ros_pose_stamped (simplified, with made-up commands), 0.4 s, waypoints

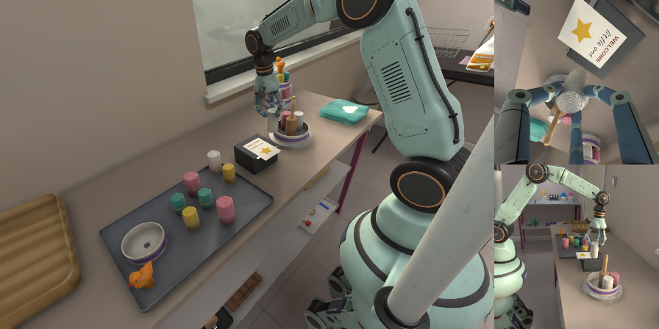R 514 -100 200, -8 -11 -99, 100 0 -9, 41, tips 0 -33 146, 18 10 146, -27 15 146. Base. Camera 9 504 595, 56 -52 -64, -71 -71 -5
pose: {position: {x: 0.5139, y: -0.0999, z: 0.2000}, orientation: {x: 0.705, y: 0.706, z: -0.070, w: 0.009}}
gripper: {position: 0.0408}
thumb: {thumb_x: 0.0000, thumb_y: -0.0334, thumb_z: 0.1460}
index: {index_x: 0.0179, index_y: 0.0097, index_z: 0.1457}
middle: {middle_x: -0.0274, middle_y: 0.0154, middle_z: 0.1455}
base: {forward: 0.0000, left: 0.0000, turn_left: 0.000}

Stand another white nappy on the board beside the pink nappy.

pose: {position: {x: 0.5690, y: -0.2229, z: 0.2012}, orientation: {x: 0.680, y: 0.730, z: -0.070, w: 0.016}}
gripper: {position: 0.0261}
thumb: {thumb_x: 0.0000, thumb_y: -0.0271, thumb_z: 0.1444}
index: {index_x: 0.0075, index_y: 0.0041, index_z: 0.1408}
middle: {middle_x: -0.0181, middle_y: 0.0118, middle_z: 0.1425}
